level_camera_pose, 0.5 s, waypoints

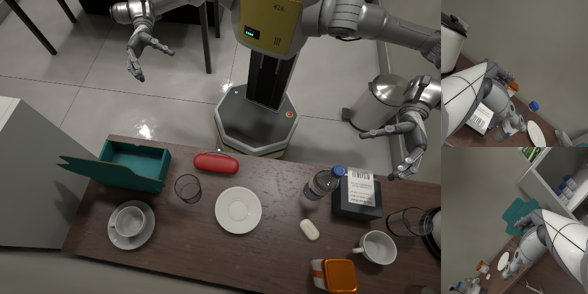R -217 557 550, 70 10 -71, -71 4 -70, 104, tips 9 -10 133, 25 112 135, 7 113 135, -11 113 131. L 394 577 244, -91 21 -35, -35 4 93, 104, tips 9 10 133, 25 -112 135, 6 -113 135, -11 -113 131. Base. Camera 801, -3 91 42, 100 3 0
R446639387570510429429504430104t500500500i500500500m500500500r500500500 L599644311409521465465504593104t500500500i500500500m500500500r500500500 B500500500

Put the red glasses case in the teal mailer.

R446621388570510429429504430104 L598626311409521465465505593104
